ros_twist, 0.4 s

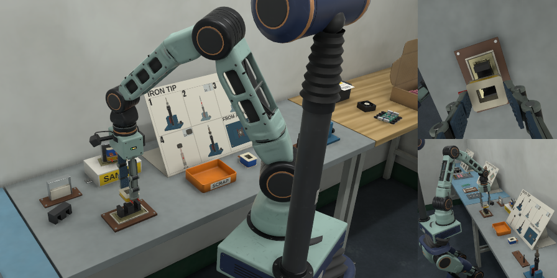R 460 79 902, 0 -1 -100, 93 -36 0, 51. Camera -348 885 1675, 49 -73 -48, -82 -57 3

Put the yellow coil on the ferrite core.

twist: {linear: {x: 0.004, y: 0.007, z: -0.042}, angular: {x: 0.00, y: -0.01, z: 0.08}}
gripper: {position: 0.039}
